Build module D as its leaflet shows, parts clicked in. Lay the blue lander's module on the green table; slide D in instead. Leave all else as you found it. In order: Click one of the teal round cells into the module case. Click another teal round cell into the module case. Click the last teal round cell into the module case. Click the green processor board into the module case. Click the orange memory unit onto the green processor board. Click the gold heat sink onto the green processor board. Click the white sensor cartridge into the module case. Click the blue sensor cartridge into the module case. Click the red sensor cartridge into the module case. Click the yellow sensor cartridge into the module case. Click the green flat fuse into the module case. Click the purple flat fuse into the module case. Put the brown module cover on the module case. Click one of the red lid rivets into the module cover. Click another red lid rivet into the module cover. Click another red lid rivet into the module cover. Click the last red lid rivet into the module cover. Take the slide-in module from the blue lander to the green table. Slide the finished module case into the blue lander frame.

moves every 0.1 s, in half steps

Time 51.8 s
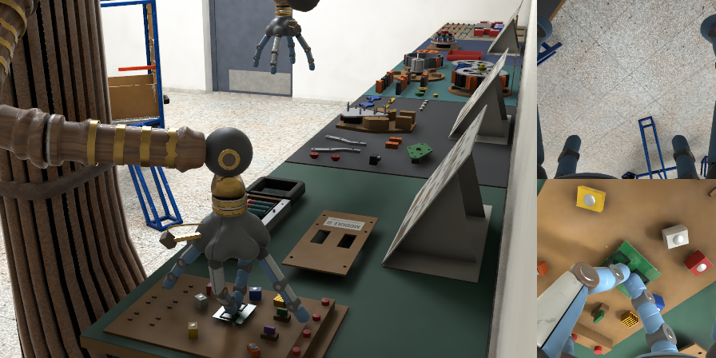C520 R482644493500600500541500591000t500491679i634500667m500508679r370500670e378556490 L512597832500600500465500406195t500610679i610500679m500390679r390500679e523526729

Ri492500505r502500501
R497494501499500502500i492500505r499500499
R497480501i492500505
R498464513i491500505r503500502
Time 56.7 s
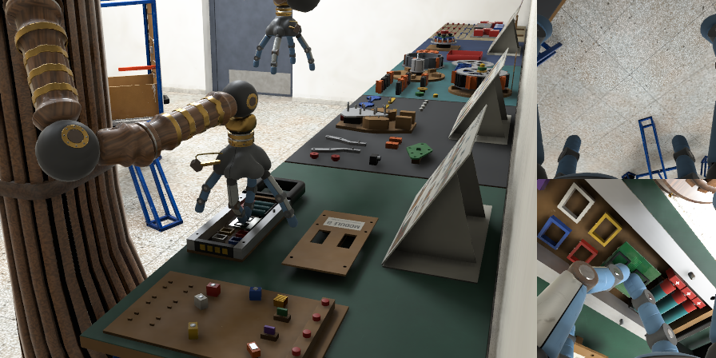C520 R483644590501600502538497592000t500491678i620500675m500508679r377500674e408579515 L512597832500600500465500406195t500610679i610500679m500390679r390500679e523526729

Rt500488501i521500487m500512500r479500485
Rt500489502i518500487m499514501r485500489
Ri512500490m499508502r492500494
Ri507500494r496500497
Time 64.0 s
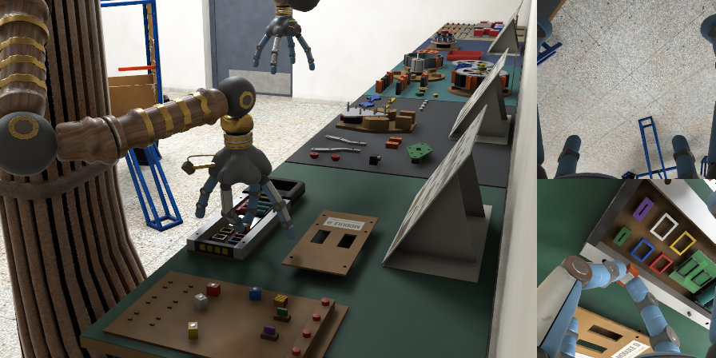C520 R484636565503600504548495588008t500486678i616500677m500513678r384500677e395573504 L512597832500600500465500406195t500610679i610500679m500390679r390500679e523526729

R491506593502484501500
R490510584502490501500
R491510564501494498500
R493508539501496498500
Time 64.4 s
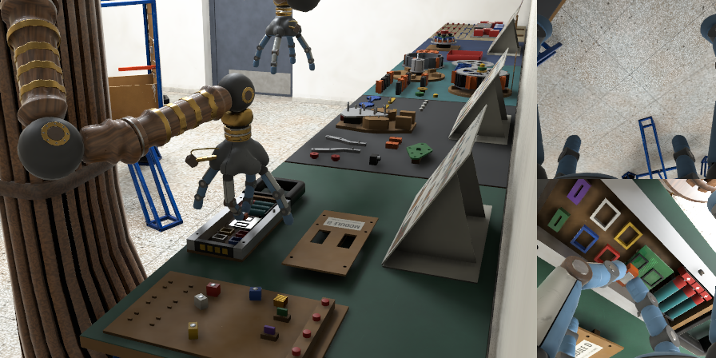C520 R482638582502600505540495592008t500486678i616500677m500513678r384500677e403577511 L512597832500600500465500406195t500610679i610500679m500390679r390500679e523526729

R498504518
R498502506
R497500501
hold
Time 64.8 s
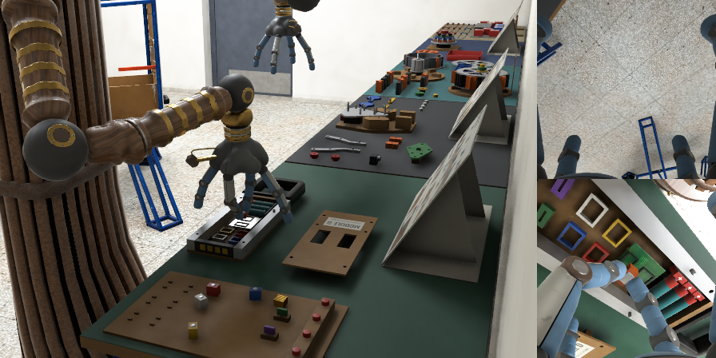C520 R482639586502600505539494592008t500486678i616500677m500513678r384500677e404578512 L512597832500600500465500406195t500610679i610500679m500390679r390500679e523526729

R497498498500498500500
hold
hold
R497504501496500502500t500516490m501479486
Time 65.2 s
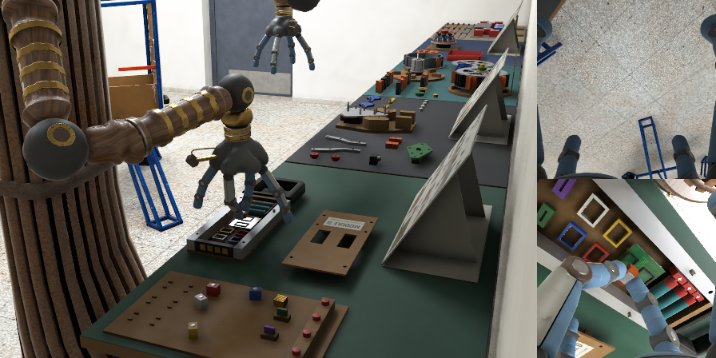C520 R482639586502600505538495592008t500486678i616500677m500513678r384500677e404577512 L512597832500600500465500406195t500610679i610500679m500390679r390500679e523526729

R499510502493498503500
R499516502494498501500
R498518499497498501500
R497516498
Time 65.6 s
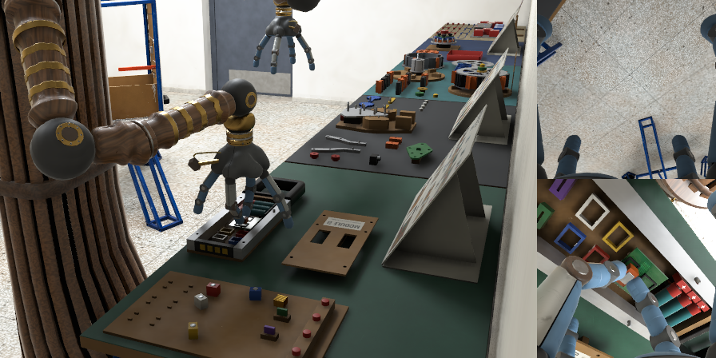C520 R482642586500600501537499593008t500486678i616500677m500514678r384500677e407578513 L512597832500600500465500406195t500610679i610500679m500390679r390500679e523526729

R497512498498500499500
R498510499
R498510499
R498514499
